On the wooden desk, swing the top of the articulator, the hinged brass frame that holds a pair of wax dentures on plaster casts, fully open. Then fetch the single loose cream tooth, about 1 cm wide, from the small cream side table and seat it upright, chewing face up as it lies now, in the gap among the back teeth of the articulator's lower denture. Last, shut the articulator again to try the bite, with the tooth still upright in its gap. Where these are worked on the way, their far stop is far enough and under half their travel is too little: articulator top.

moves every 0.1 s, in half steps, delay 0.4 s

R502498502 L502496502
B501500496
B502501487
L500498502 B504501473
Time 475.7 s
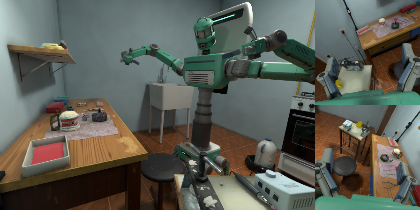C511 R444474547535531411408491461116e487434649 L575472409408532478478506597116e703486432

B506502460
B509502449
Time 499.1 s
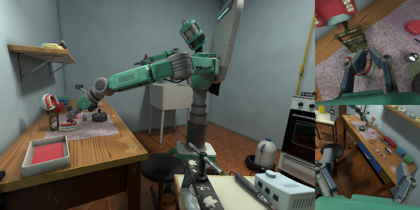C511 R456474632476531408403491522116e551434689 L398546414423564502503500600009e521486404

L504496502
L504498502
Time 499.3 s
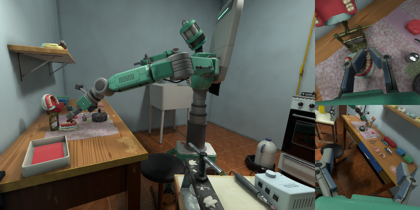C511 R456474632476531408403491522116e551434689 L398546414423564502503500600009e521486404

L504500502
L502500502
hold
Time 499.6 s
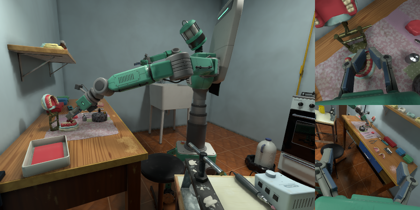C511 R456474632476531408403491522116e551434689 L398546414423564502503500600009e521486404

hold
hold
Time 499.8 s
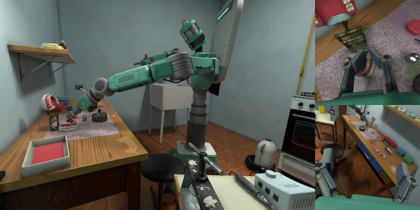C511 R456474632476531408403491522116e551434689 L398547414423564502503500600009e521486404

hold
L504498500
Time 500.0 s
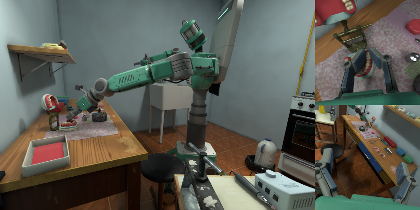C511 R456474632476531408403491522116e551434689 L398547414423564502503500600009e521487404

L504500500
L504500500500500500510
L502498502
L502498502
hold
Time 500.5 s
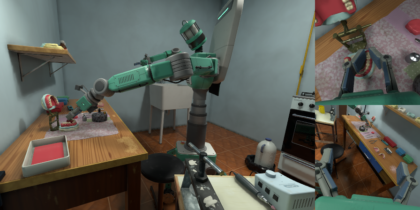C511 R456474632476531408403491522116e551434689 L398547414423564502503500600009e521487404

hold
hold
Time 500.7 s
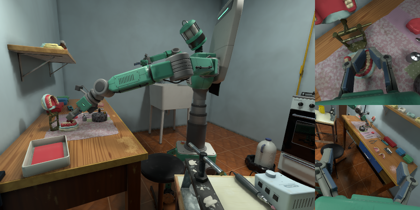C511 R456474632476531408403491522116e551434689 L398548413423564502503500600009e521487404

hold
hold
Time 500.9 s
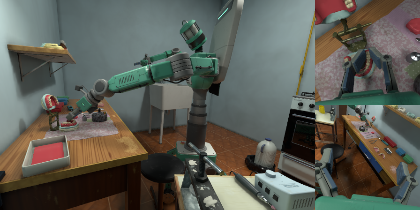C511 R456474632476531408403491522116e551434689 L398548413423564502503500600015e521487405

L504488502
L504478502500500500517
L504462496500496502500
L503450492500492502540
